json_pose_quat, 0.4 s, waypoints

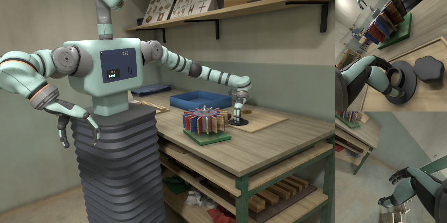R 440 -419 1069, 0 1 -100, 71 70 0, 52, tips 13 7 105, 17 72 105, 4 72 105. L 359 527 844, 0 0 -100, -27 96 0, 62, tips 13 -2 105, 17 -77 105, 3 -77 105. Base. Camera 993 -697 1286, -66 70 -27, 74 66 -8
{"right": {"position": [0.440, -0.419, 1.069], "rotation": [0.001, -0.386, -0.923, -0.002], "gripper": 0.052, "thumb": [0.013, 0.007, 0.105], "index": [0.017, 0.072, 0.105], "middle": [0.004, 0.072, 0.105]}, "left": {"position": [0.359, 0.527, 0.844], "rotation": [0.001, 0.137, -0.991, 0.002], "gripper": 0.062, "thumb": [0.013, -0.002, 0.105], "index": [0.017, -0.077, 0.105], "middle": [0.003, -0.077, 0.105]}, "base": [0.000, 0.000, 0.000]}

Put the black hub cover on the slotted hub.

{"right": {"position": [0.439, -0.419, 1.069], "gripper": 0.053}, "left": {"gripper": 0.050, "thumb": [0.013, -0.008, 0.105], "index": [0.017, -0.069, 0.105], "middle": [0.003, -0.069, 0.105]}, "base": [0.000, 0.000, -0.001]}
